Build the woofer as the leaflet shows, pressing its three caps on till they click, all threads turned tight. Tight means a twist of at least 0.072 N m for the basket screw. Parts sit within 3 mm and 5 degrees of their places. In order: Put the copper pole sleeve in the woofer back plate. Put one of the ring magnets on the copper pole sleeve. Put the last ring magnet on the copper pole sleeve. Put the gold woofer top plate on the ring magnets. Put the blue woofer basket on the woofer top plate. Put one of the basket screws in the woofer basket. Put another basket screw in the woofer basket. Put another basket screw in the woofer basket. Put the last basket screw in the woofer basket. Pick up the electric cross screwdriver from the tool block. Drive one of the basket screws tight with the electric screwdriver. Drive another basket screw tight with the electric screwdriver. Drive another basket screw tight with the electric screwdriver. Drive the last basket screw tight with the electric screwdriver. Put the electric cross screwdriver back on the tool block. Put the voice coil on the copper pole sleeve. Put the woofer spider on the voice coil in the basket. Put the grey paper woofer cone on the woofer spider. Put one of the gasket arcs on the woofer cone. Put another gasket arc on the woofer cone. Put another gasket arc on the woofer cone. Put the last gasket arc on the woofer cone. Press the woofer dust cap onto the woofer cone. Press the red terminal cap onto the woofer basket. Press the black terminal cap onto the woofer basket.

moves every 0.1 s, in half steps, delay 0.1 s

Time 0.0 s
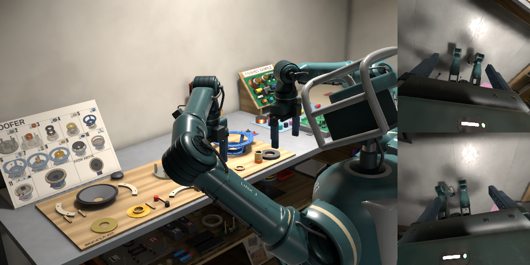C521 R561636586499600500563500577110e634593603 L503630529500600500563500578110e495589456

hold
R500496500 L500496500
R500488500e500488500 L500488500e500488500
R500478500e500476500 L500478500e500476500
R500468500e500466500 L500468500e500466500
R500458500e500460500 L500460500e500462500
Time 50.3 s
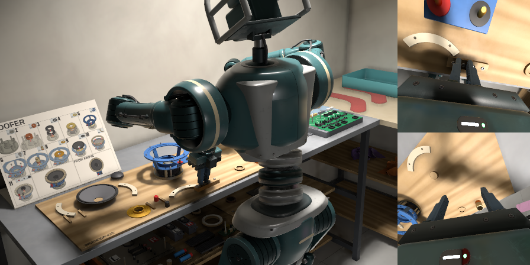C521 R527656694500600500595500531076e598587673 L493685619486598516577500564014e439603579

L500498500502502501486
hold
L498500499500500500500
hold
hold
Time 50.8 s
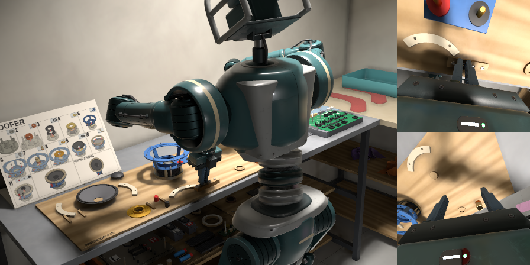C521 R527656694500600500595500531076e598587673 L493685619486598517577500564008e439603579

hold
L500488500
L500474500
L497456501499496502500
L491442505497492501500
L473424519498478499500
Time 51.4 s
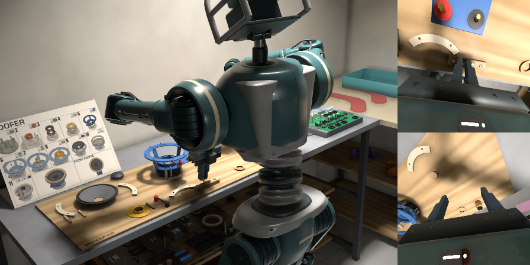C521 R527656694500600500595500531076e598587673 L493680619486598517576500565008e439600578

L455412532499464497500
L436418548499456497500
L422434561498452499500
L412452568498450499500
L406466572499450502500
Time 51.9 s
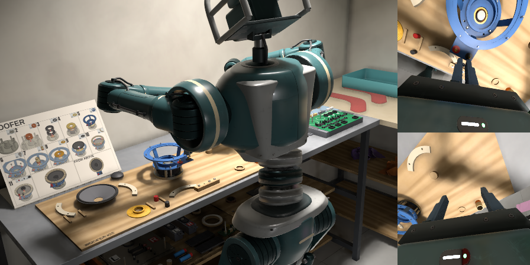C521 R527656694500600500595500531076e598587673 L479659629483598510551500586008e435589575

L404484574499452502500
L409500571501454503500
L424522556501468503500
L444542538501484503500
L465558518501494503500
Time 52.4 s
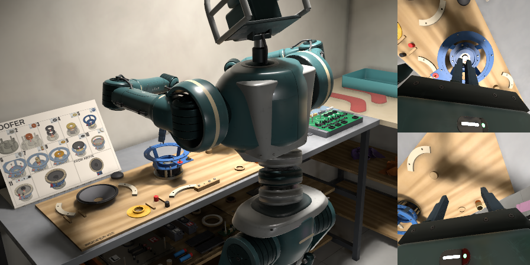C521 R527656694500600500595500531076e598587673 L455656648480598501511501599008e438590579

L481566505
L488558502
L495540502
L498520499
hold
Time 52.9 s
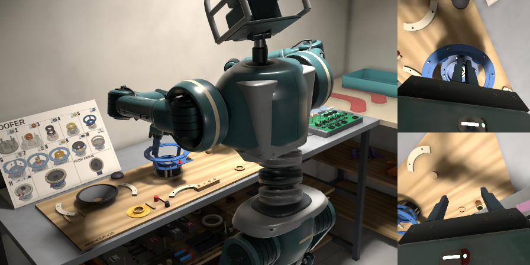C521 R527656694500600500595500531076e598587673 L449670650479598500508501600008e440598580

L500500500
hold
L500500500
L494502500502500501500
L489506500
L489510500
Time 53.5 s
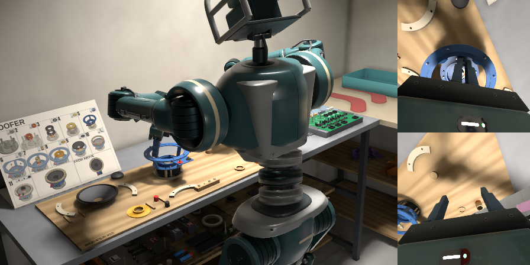C521 R527656694500600500595500531076e598587673 L448671650478598501508500600008e440598580

L491514501
L496514500
L500514500
L500512500
L500510500
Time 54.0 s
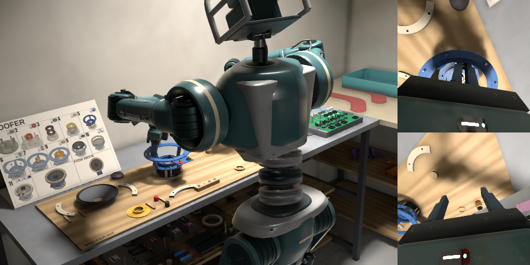C521 R527656694500600500595500531076e598587673 L446674650479598501508500600008e440600580

L500510500
L500512500
hold
hold
L498502499500500500510
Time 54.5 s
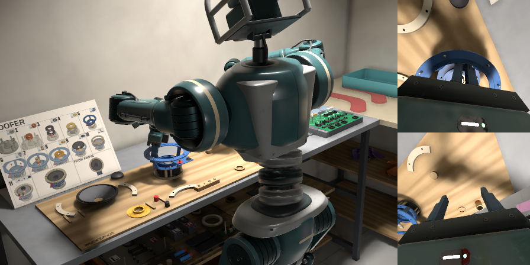C521 R527656694500600500595500531076e598587673 L446677650478598502508500600008e440601580

L498502499500500500505
hold
L501502498
hold
hold
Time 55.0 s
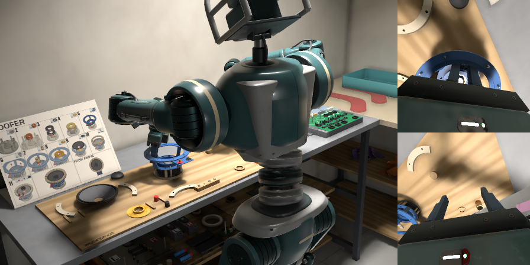C521 R527656694500600500595500531076e598587673 L446677650478598502508500600017e440601580

hold
L502492501
L502480501
L502470501
L504464500
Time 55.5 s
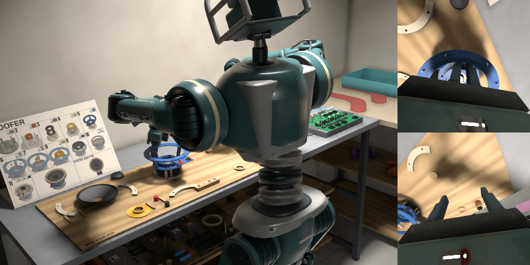C521 R527656694500600500595500531076e598587673 L447674650478598502508500600013e440600580

L513452499
R498502499500500500460 L520442497500500500540
R496504490500500500460 L517444494499500502540
R491508475500498500460 L507454483498502499540
R480518449502494501460 L483464461497510497540
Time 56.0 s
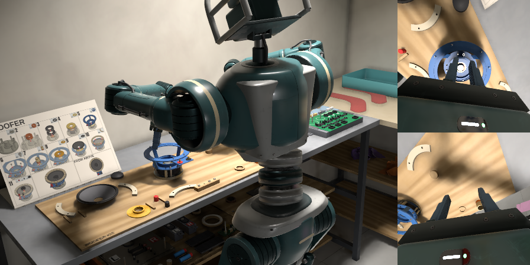C521 R526657693500600500595500531060e598587673 L450661649478598502508500600029e439593579

R470526425504492501460 L460472439497518497540
R461530409507486505467 L441482421494526493534
R458534399509482506500e469506507 L430488412493536491500
R456536394509480506500e456508508 L426494406492540488500
R454536393509480506500e441512509 L426498406492540488500e454496395
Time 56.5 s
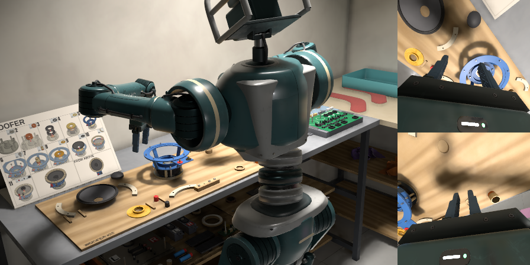C521 R517664670496600505590501543015e593589675 L437655629485599502532503595074e425588561

R456534394510480506500e429516506 L426500410494540489500e465494400
R456534394510480506500 L425500412496542490500
R456536394509480506500 L425504408496542490500
R455536396509480504500 L424504409496538490500
R460532406507484503500 L432504421497530492500
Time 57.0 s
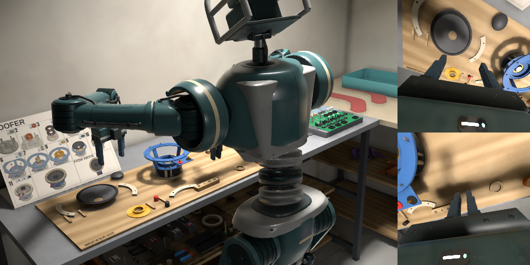C521 R504674640489599513580501559014e571594675 L417655604496600501566502575077e415588532

R467528420506490502500 L442504434498522495500
R477520444503494503500 L461502452499512497500
R486512464 L475502471
R493504484 L487500488
hold
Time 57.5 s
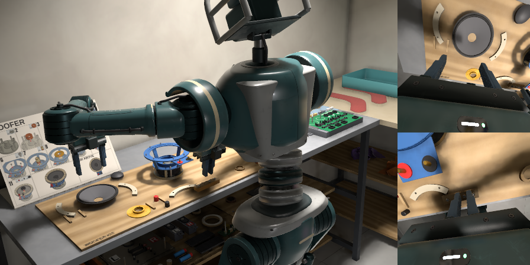C521 R498680623486598516576500565014e552602670 L406656590500600501576499565077e415590517

L500500500
hold
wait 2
R503512499
R506524496499500502500 L500500500500502500500
R504528495
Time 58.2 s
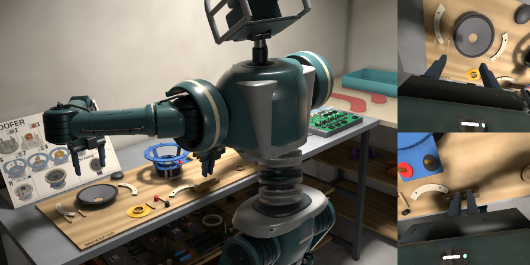C521 R498681623486598516576500565014e551602670 L405656590500600500575500566077e415590517

R503524499
R500514500
R500504500
R500502500500500500486
hold
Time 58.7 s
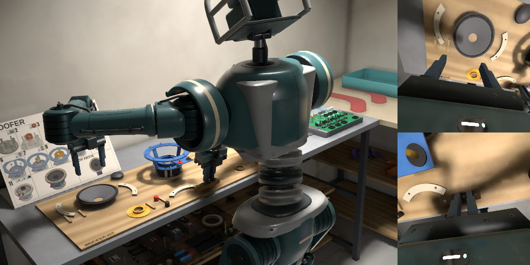C521 R499685622486598515576501565014e551605669 L405656590500600500576500565077e415590517

hold
hold
hold
hold
R500490500
R500476500
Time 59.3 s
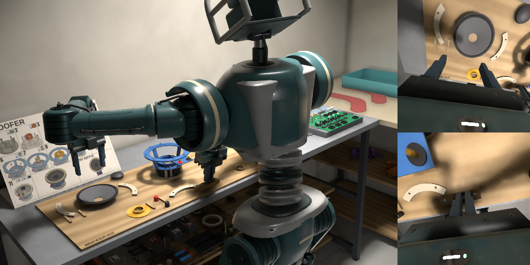C521 R499685622485598515576501565007e551605669 L405656590500600500576500565077e415590517

R497456501500502500500
R496440505500508500500
R479420520498522499500
R460410536498536499500
R440418553499546497500
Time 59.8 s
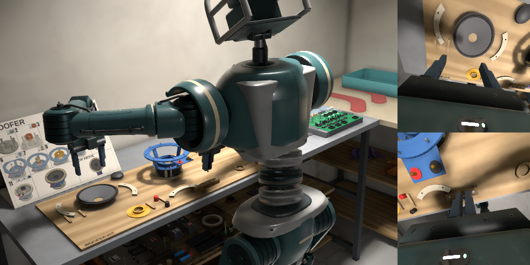C521 R497672624487598516581501559007e552598670 L405656590500600500576500565077e415590517

R426434565499548497500e473462491
R416450574500550500500
R413466577502550501500
R413486582504548501500
R416502581504542501500
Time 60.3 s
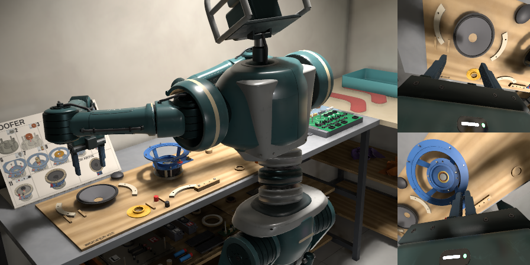C521 R476655642497598518599500517007e544590667 L405656590500600500576500565077e415589517

R435522566504530501500
R457540549504516501500
R478558532
R494566521502500501500
R502558512
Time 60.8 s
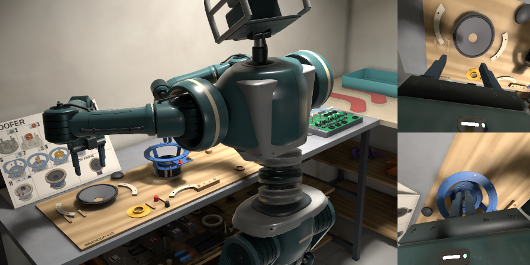C521 R461662658502598520600500492007e533595661 L405656590500600500576500565077e415589517

R501538507
R500520504
R500508500
hold
hold
